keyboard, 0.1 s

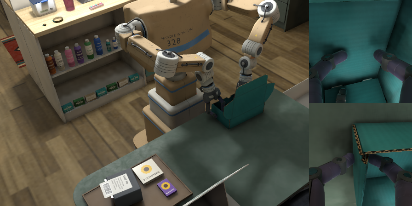R 207 1166 1290, 27 95 -14, 86 -17 49, 16, tips 0 -15 144, 0 18 146. L 327 1171 1317, -14 92 -38, 55 -25 -80, 38, tips 0 27 146, 0 -27 147. Base. Camera 1196, -6 64 77, 100 9 0

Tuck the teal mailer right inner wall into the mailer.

R> f1 x15 thumb 0 1 -1 index 0 -2 -2 L> z31
